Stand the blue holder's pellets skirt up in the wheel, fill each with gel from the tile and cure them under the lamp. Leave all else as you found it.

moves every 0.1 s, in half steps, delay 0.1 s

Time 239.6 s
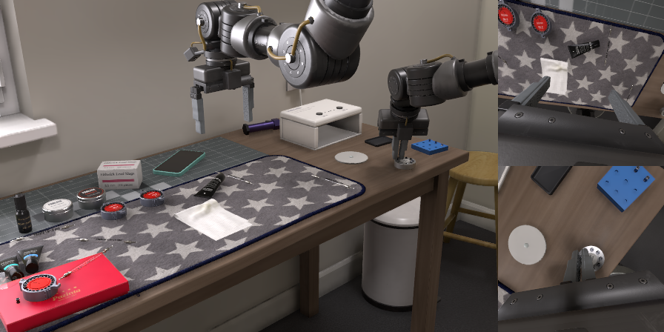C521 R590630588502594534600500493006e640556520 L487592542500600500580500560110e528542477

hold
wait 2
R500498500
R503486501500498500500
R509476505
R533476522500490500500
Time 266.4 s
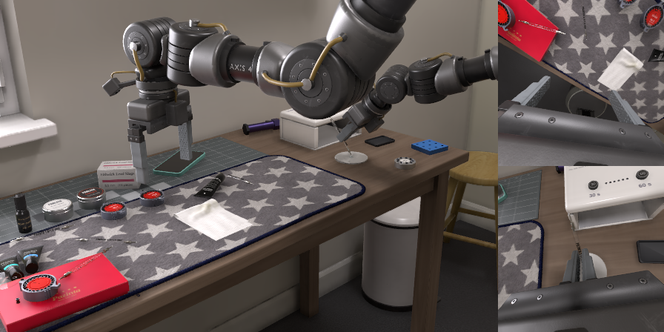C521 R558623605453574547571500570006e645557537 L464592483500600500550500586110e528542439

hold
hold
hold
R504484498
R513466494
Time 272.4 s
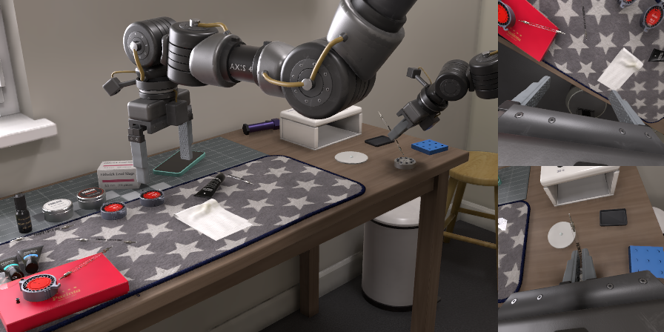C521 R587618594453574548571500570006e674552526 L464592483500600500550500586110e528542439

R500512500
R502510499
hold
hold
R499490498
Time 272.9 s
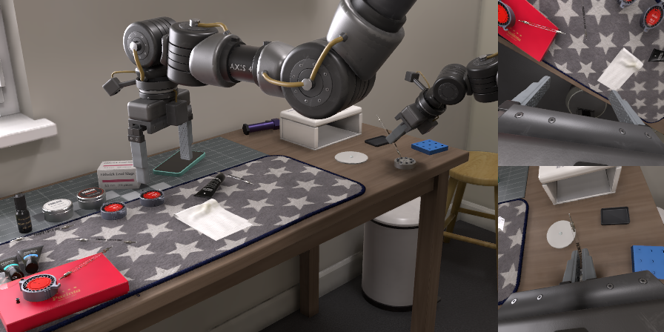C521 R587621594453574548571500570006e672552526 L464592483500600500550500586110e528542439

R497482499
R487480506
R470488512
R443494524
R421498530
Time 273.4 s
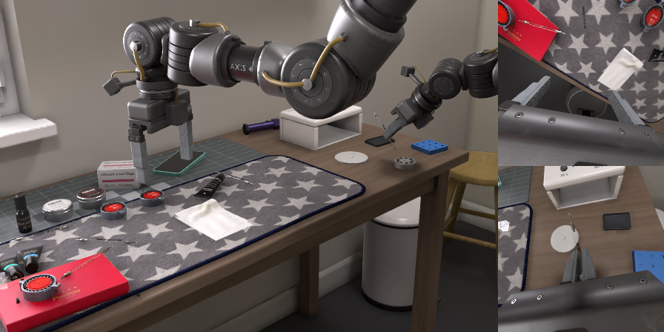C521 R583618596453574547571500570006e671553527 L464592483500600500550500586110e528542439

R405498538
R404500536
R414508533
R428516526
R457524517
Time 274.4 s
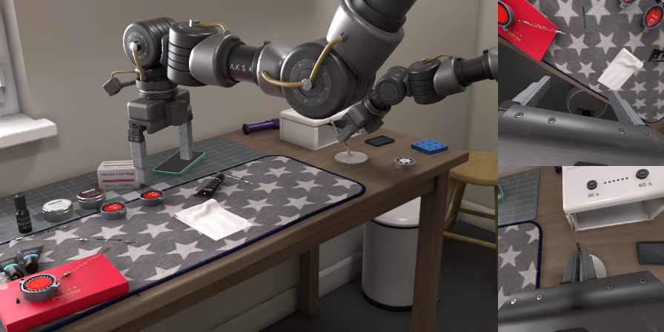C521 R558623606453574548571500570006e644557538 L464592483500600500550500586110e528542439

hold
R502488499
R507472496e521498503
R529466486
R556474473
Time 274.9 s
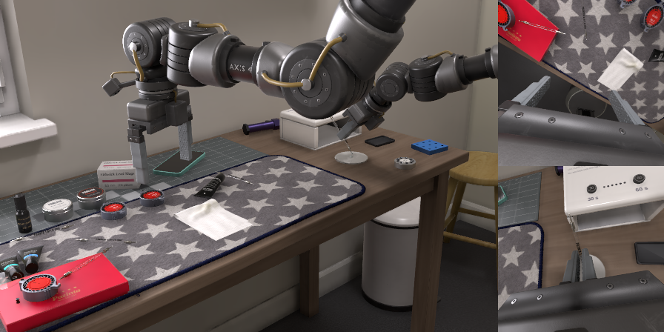C521 R559620605453574547571500570006e646557538 L464592483500600500550500586110e528542439

R579488461
R586494458
R585498456
R578500460
R561506470
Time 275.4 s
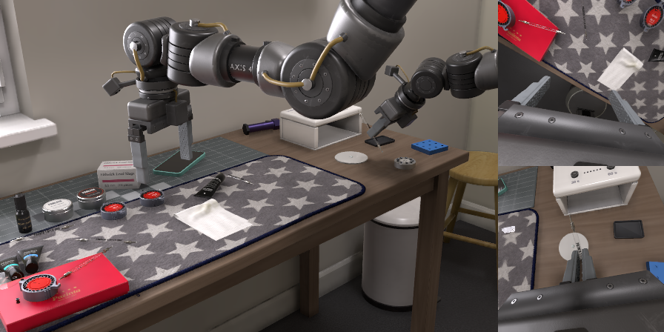C521 R577617596453574547571500570006e664555530 L464592483500600500550500586110e527542439

R539510483
R518508491
hold
hold
hold
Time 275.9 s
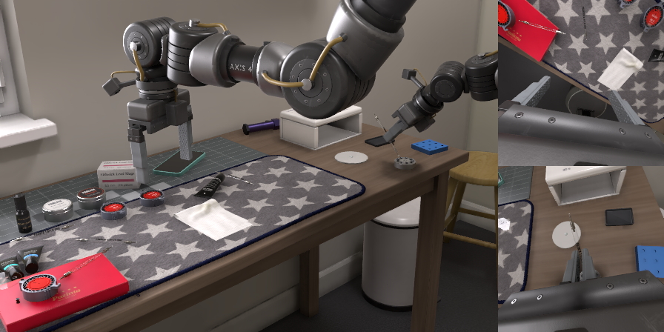C521 R584619592453574547571500570006e672552526 L464592483500600500550500586110e527542439

R498504501
R498510501
R498512501
R500510500
hold
R502500499
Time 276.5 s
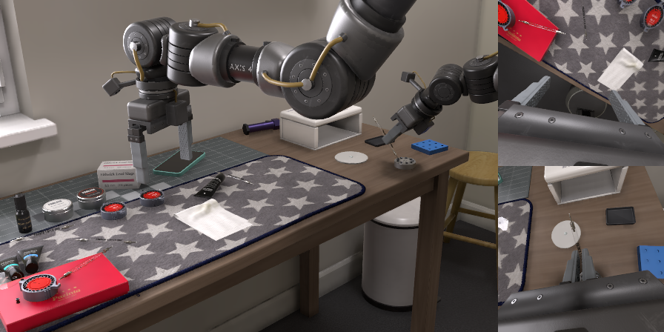C521 R584621593453574547571500570006e671553526 L464592483500600500550500586110e528542439

R502490499
R501482497
R497486488
R495496480
R496506482
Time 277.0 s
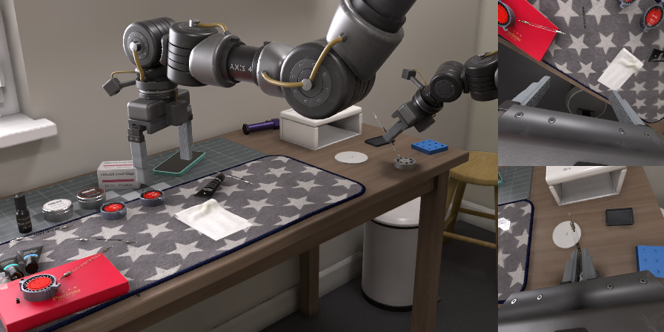C521 R584618592453574547571500570006e672552525 L464592483500600500550500586110e528542439

R498510492
R499510498
R500510500
hold
hold
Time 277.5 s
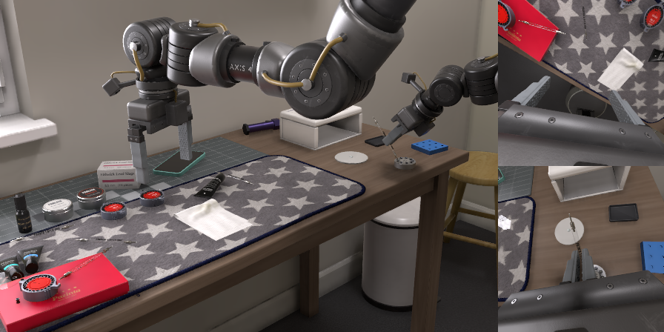C521 R584620589453574547571500570006e671553524 L464592483500600500550500586110e528542439

R500490500
R502482499
R506484490
R511496481
R509506482
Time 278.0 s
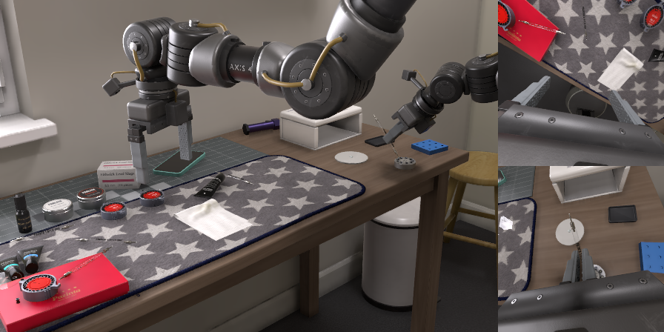C521 R584618589453574547571500570006e672552523 L464592483500600500550500586110e528542439

R505510491
R499512498
R498510501
hold
hold
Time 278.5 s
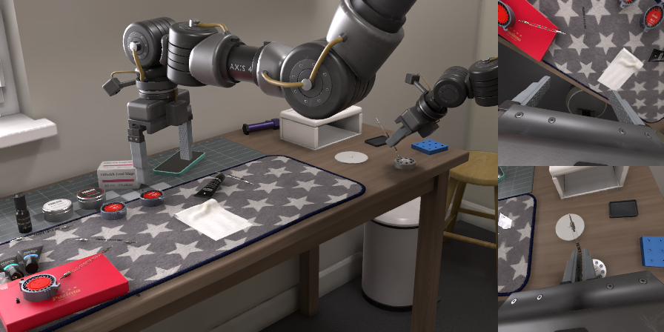C521 R585620587453574548571500570006e673552521 L464592483500600500550500586110e528542439

R502490499
R504482498
R511486495
R519496493
R517506494
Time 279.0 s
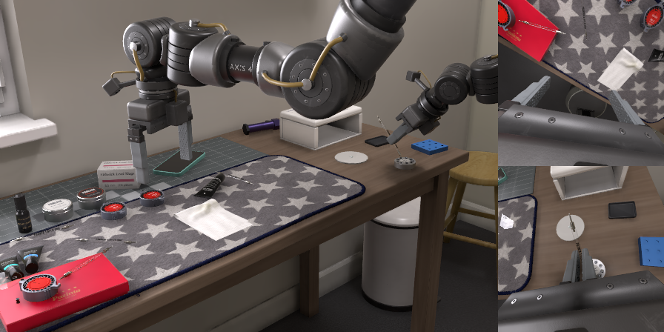C521 R586618586453574547571500570006e674552521 L464592483500600500550500586110e528542439

R510510497
R502512499
R500510500
hold
hold
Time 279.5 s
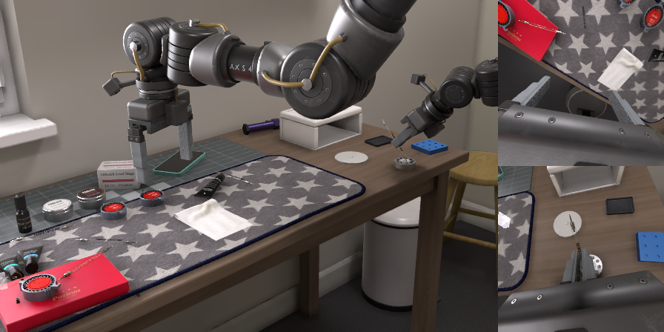C521 R588620586453574547571500570006e675551520 L464592483500600500550500586110e528542439

R498494501
R500486500
R511486504
R521494506
R519504506
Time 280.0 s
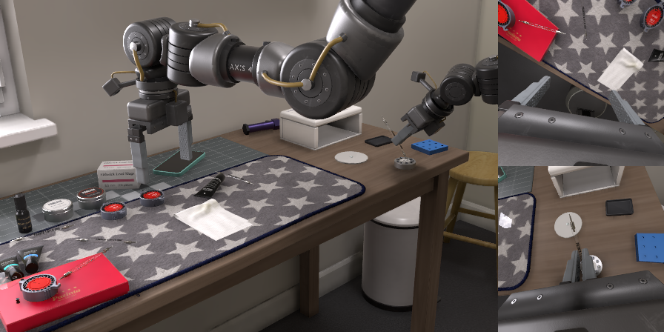C521 R589619586453574547571500570006e676551520 L464592483500600500550500586110e528542439

R508510503
R500512500
R499510498
R500508500
R500502500
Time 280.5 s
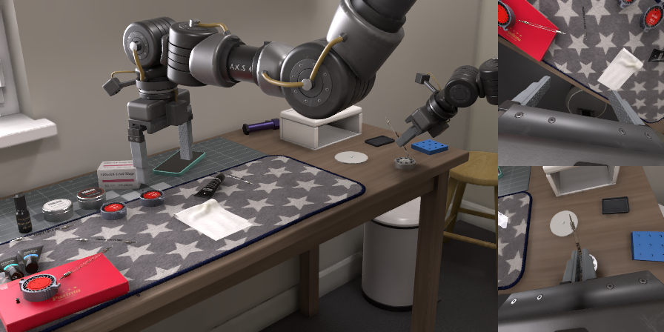C521 R591620587453574547571500570006e677550521 L464592483500600500550500586110e528542439

R500490500
R498482501
R485480510
R465488519
R435492536
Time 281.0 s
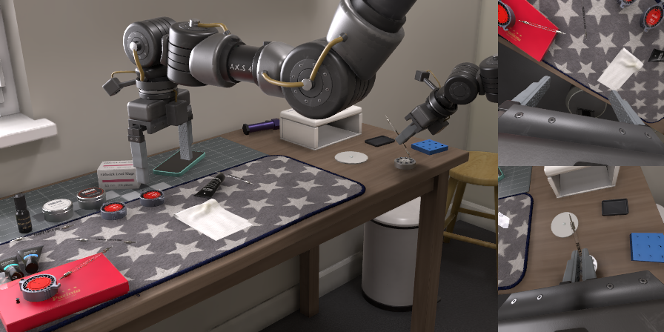C521 R590618587453574547571500570006e677550521 L464592483500600500550500586110e528542439

R413498549
R397500559
R396502560
R403504556
R415510548
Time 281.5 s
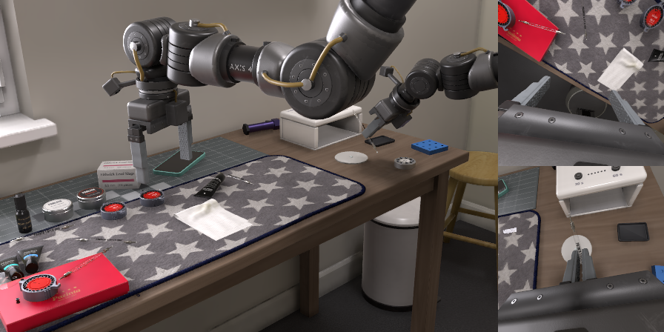C521 R570618599453574548571500570006e659556532 L464592483500600500550500586110e528542439

R446522531
R475532512
R498526501
R502512499
hold
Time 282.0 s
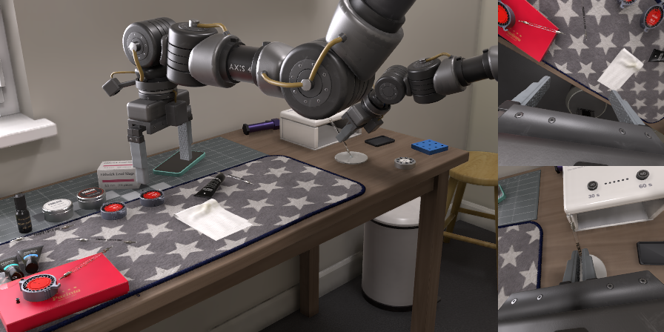C521 R558623606453574547571500570006e645557538 L464592483500600500550500586110e528542439

hold
hold
R504482498
R513466494
R544464481
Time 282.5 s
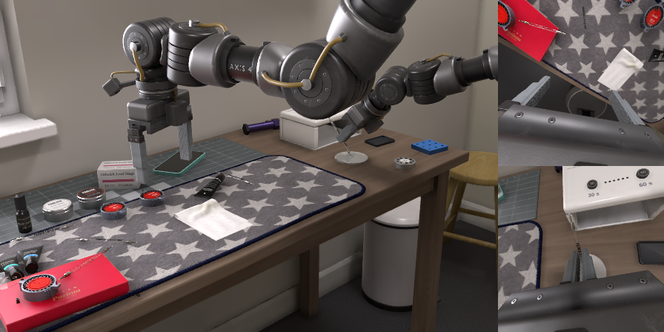C521 R558622605453574547571500570006e645557538 L464592483500600500550500586110e527542439

R578478464
R602492453
R607496450
R605500451
R600502454
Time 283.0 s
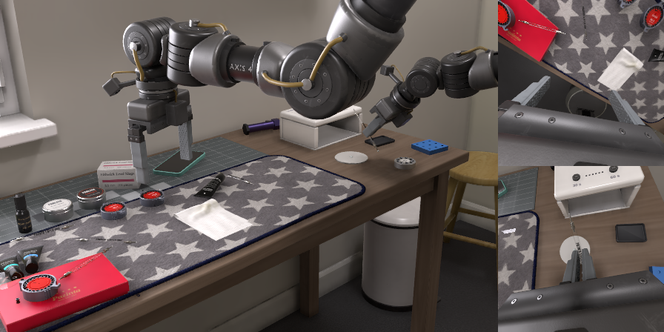C521 R576617597453574547571500570006e664555530 L464592483500600500550500586110e527542439

R577506462
R555510476
R525508488
hold
hold
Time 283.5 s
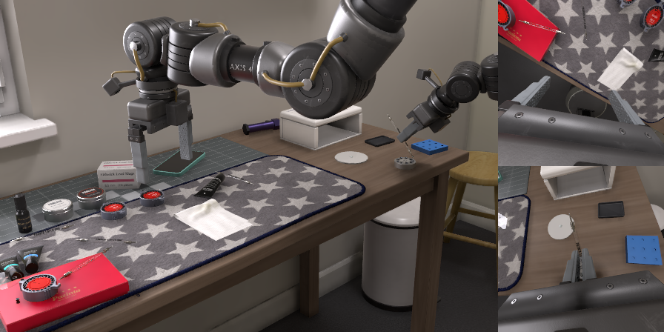C521 R593618589453574547571500570006e678550522 L464592483500600500550500586110e527542439

hold
hold
R500504500
R500510500
R500512500
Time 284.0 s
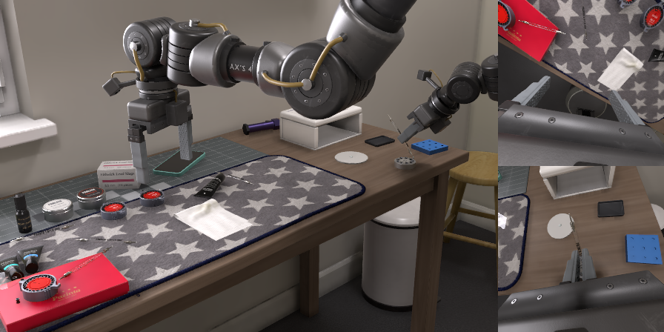C521 R593619589453574547571500570006e678550522 L464592483500600500550500586110e528542439

R500510500
hold
hold
R500490500
R500482500
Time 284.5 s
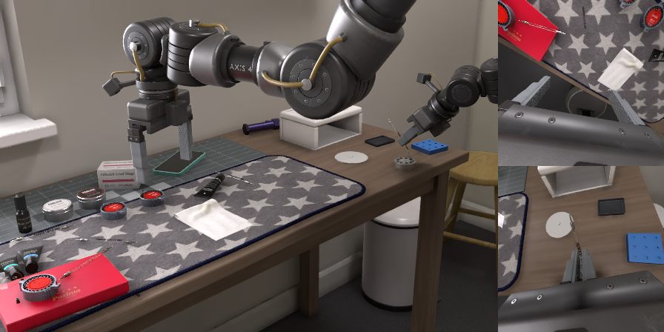C521 R593621589453574547571500570006e678550522 L464592483500600500550500586110e528542439

R499484512
R497496521
R496506520
R498512510
R501512502
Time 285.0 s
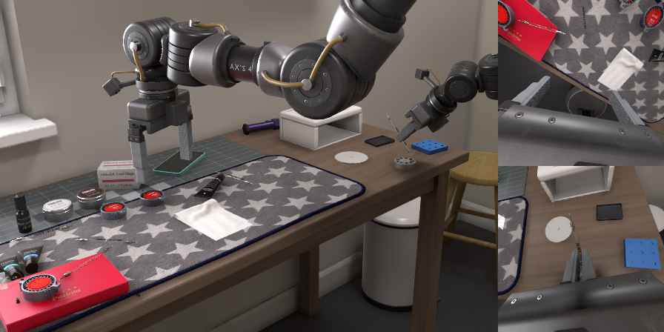C521 R592619592453574547571500570006e678550524 L464592483500600500550500586110e527542439

R502508499
R501506497
R499500498
R500492500
R498482501
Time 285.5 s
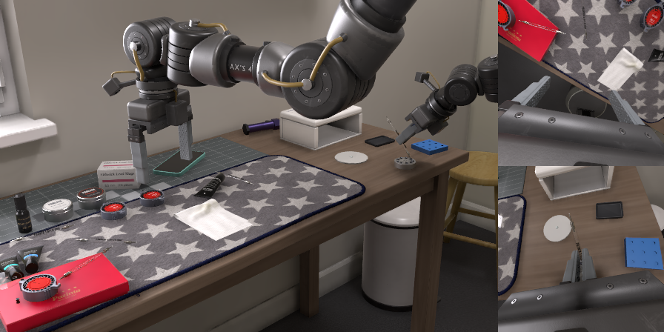C521 R592621592453574548571500570006e677550524 L464592483500600500550500586110e528542439

R491486509
R485494514
R486504513
R494510505
R498512501
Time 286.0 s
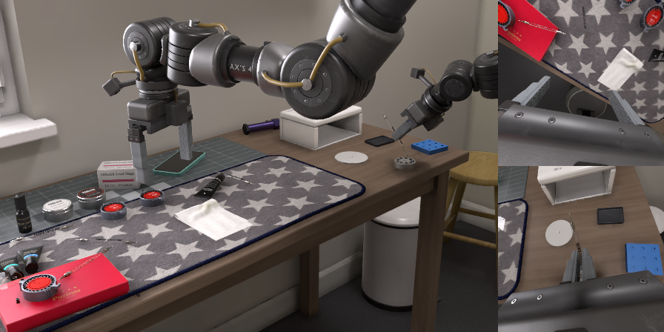C521 R590619594453574547571500570006e676551526 L464592483500600500550500586110e528542439

R500510500
hold
hold
R499492498
R497482499
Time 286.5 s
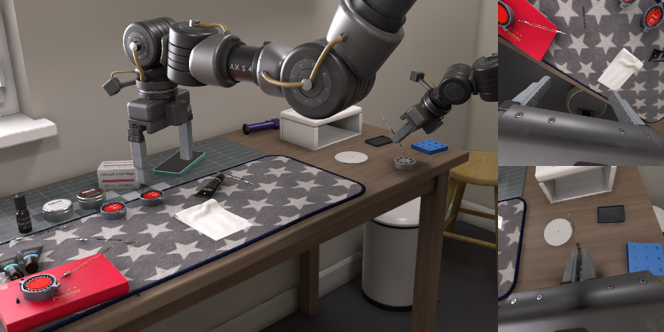C521 R590621594453574547571500570006e675551526 L464592483500600500550500586110e528542439

R488484499
R479494502
R480506501
R491512500
R499512498
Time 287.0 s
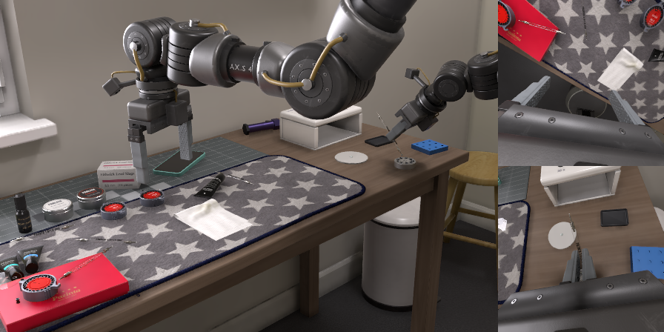C521 R587619594453574547571500570006e673552526 L464592483500600500550500586110e528542439

R502510499
hold
R500500500
R500490500
R499482498
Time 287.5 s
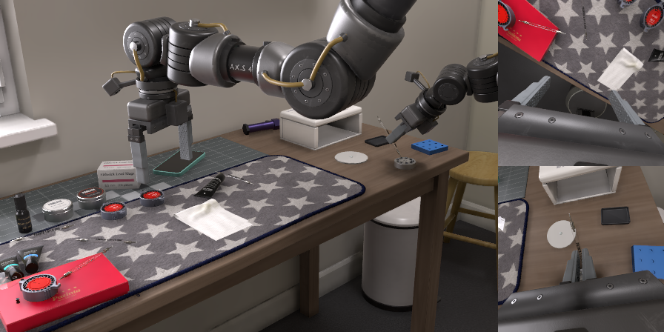C521 R587621594453574547571500570006e672552526 L464592483500600500550500586110e528542439

R497484490
R497492479
R494498470
R493500468
R493502472
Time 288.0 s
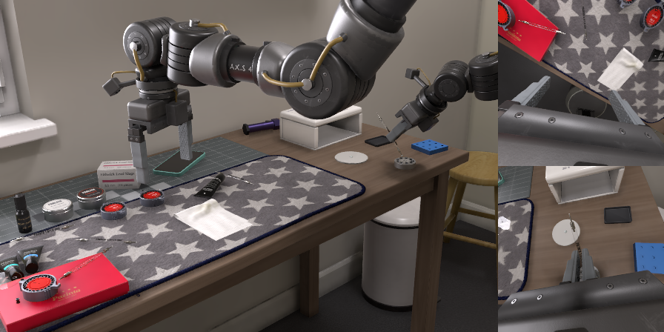C521 R586618590453574547571500570006e673552524 L464592483500600500550500586110e528542439

R497504479
R499508489
R500510496
R500510500
R498508501
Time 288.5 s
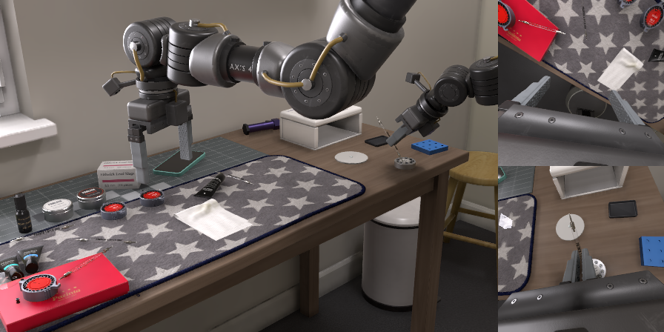C521 R585620587453574547571500570006e673552521 L464592483500600500550500586110e528542439

R500506500
R500502500
R500494500
R500486500e510496506
R501486502
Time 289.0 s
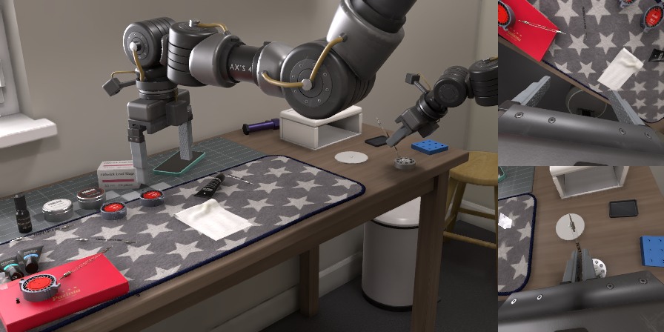C521 R585620587453574547571500570006e672552521 L464592483500600500550500586110e528542439

hold
hold
hold
R486496509
R469494519
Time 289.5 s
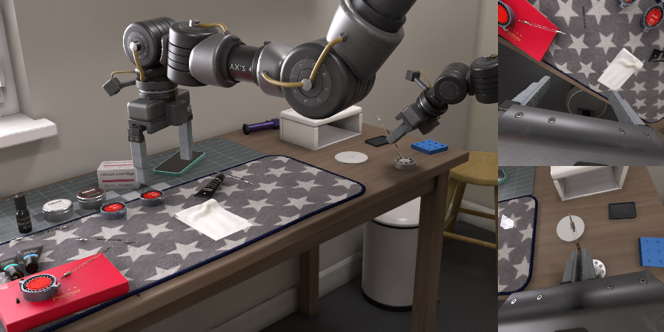C521 R585618587453574547571500570006e673552522 L464592483500600500550500586110e528542439

R445494538
R426498549
R412498561
R412502561
R420506555
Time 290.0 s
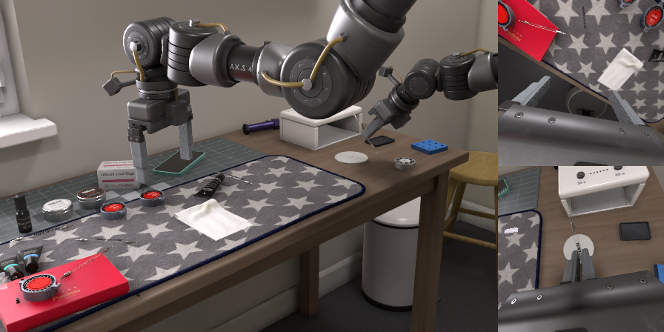C521 R569618598453574548571500570006e661556530 L464592483500600500550500586110e528542439

R432514547
R458524527
R483530511
R498524501
hold
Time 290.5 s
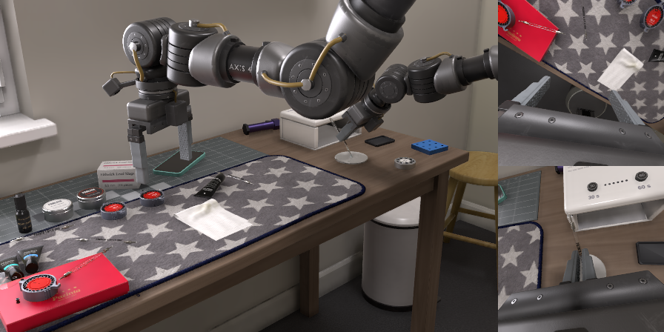C521 R558623606453574547571500570006e645557538 L464592483500600500550500586110e528542439

R502502499
hold
hold
R504484498
R510468493
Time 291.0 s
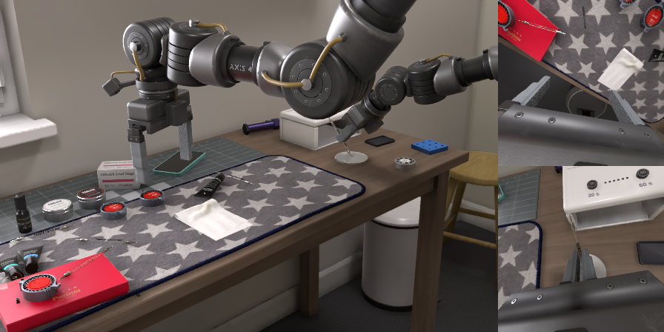C521 R558623606453574547571500570006e645557538 L464592483500600500550500586110e528542439

R538464477
R568478456
R589490441
R593496439
R593500439
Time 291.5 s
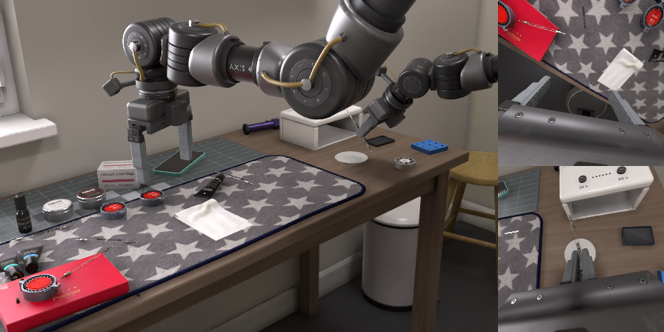C521 R571617597453574547571500570006e658556531 L464592483500600500550500586110e527542439

R587502442
R568506453
R546508471
R522508487
hold
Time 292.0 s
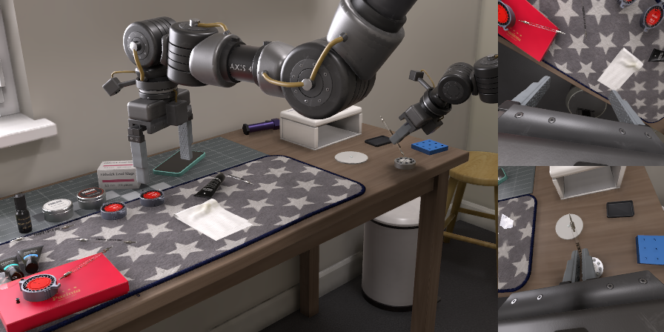C521 R588618586453574547571500570006e675551521 L464592483500600500550500586110e527542439

hold
hold
hold
R500504500
R500510500
R500512500
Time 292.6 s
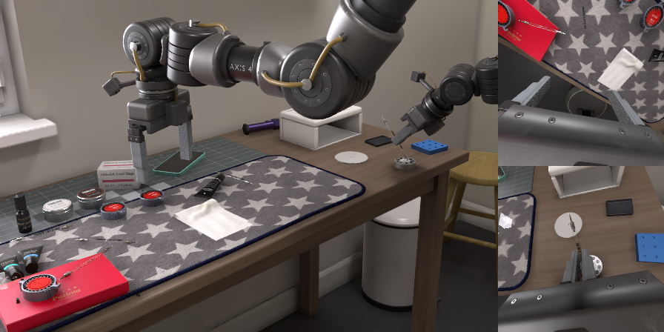C521 R588619586453574547571500570006e675551520 L464592483500600500550500586110e528542439

R500510500
hold
R499500498
R499490498
R502482499
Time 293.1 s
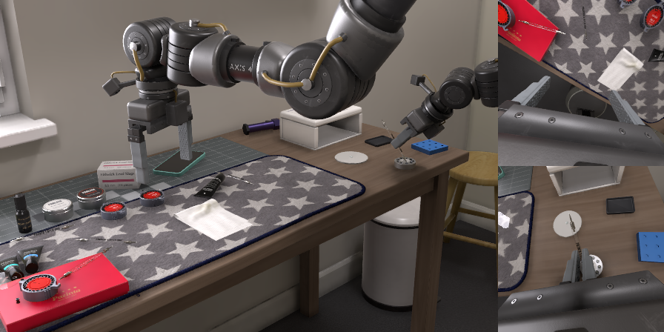C521 R588621586453574547571500570006e675551520 L464592483500600500550500586110e528542439

R512486505
R521496507
R519506506
R510510502
R500512500
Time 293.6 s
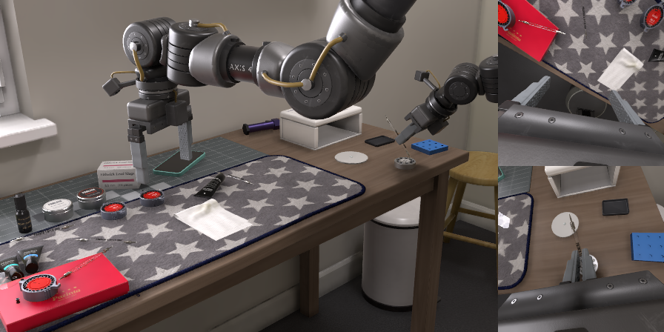C521 R591619587453574547571500570006e677550521 L464592483500600500550500586110e528542439

R499510498
R499506498
hold
R500490500
R498482501
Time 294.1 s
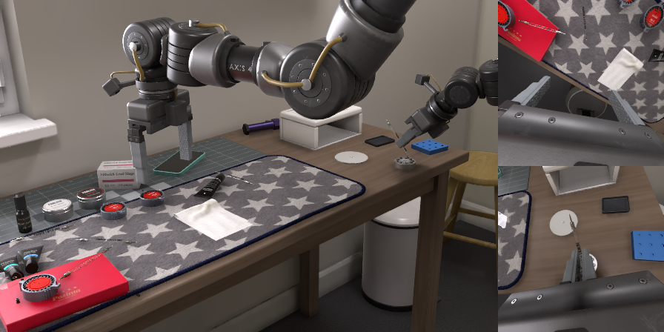C521 R591621586453574548571500570006e677550521 L464592483500600500550500586110e528542439

R495482512
R490492520
R484498532
R483500533
R485502529
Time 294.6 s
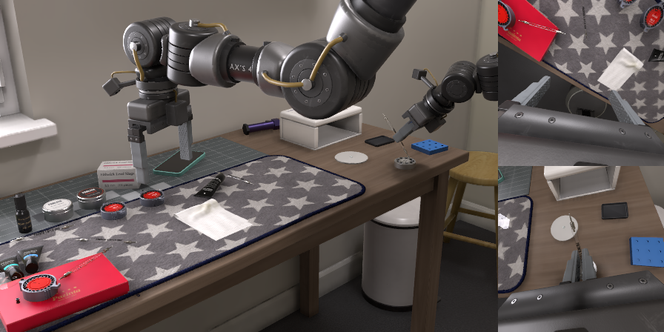C521 R589618590453574547571500570006e676551523 L464592483500600500550500586110e528542439

R490504520
R495506512
R497510504
R499510498
R499510498
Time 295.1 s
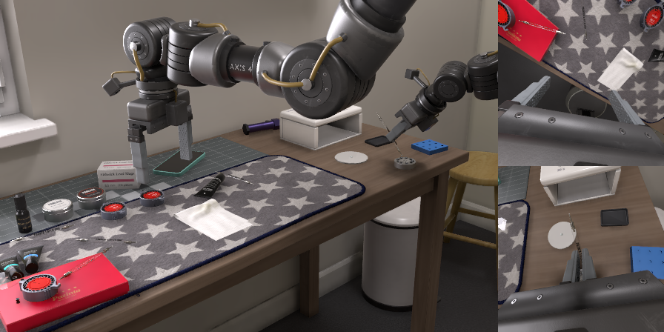C521 R587619594453574547571500570006e673552527 L464592483500600500550500586110e528542439

R500506500
hold
R501494502
R500486500
R497484490
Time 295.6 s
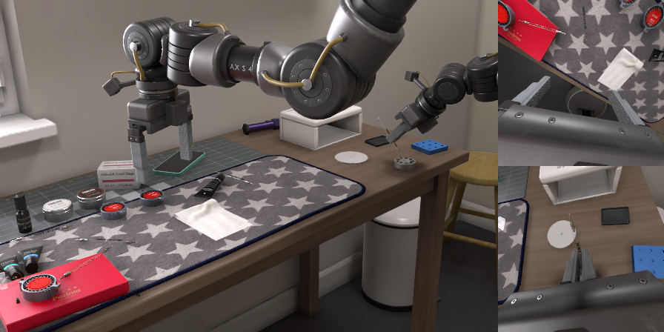C521 R587620594453574547571500570006e673552527 L464592483500600500550500586110e528542439

R496492478
R493498468
R493498468
R493500472
R495504480
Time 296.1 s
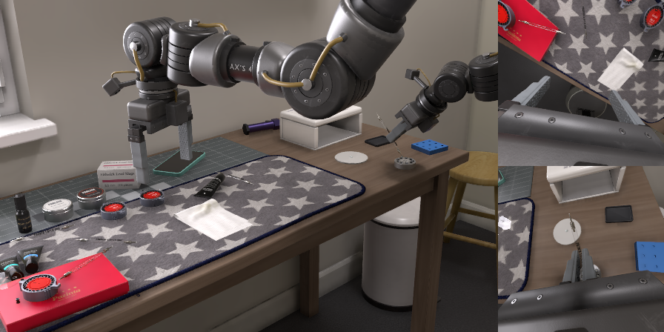C521 R586618589453574547571500570006e673552523 L464592483500600500550500586110e528542439

R497508490
R501510497
R500510500
R500510500
hold
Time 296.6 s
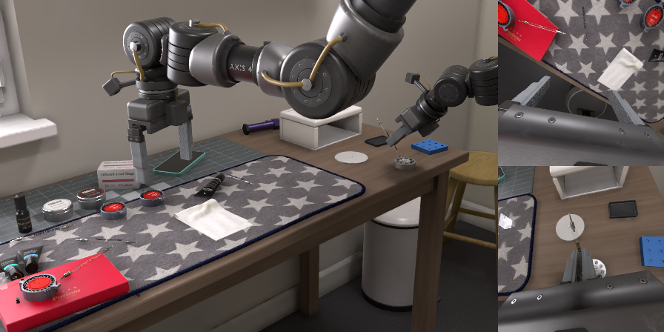C521 R585620587453574547571500570006e673552521 L464592483500600500550500586110e528542439

hold
R500490500
R504482498
R511486495
R521496492
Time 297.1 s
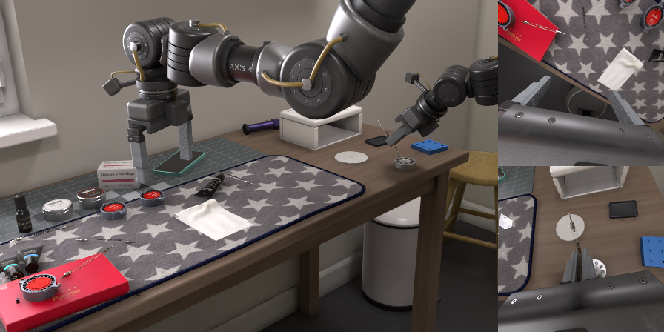C521 R585619587453574547571500570006e673552521 L464592483500600500550500586110e528542439

R517506494
R510510497
R500512500
R500510500
hold
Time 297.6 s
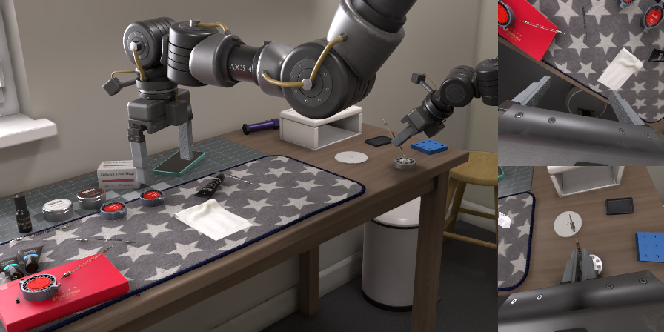C521 R588620586453574547571500570006e675551520 L464592483500600500550500586110e528542439

R500502500
R500494500
R500486500
R500486500
R500492500
